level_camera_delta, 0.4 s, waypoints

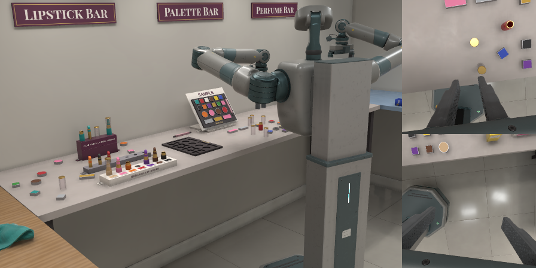R 736 314 2263, 0 100 0, 89 0 45, 128. L 298 447 2173, -1 100 -1, 75 1 67, 36. Base. Camera 622, -1 26 97, 100 3 0

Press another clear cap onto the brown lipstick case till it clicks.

R499500500 L532575520501500499500 B500500500
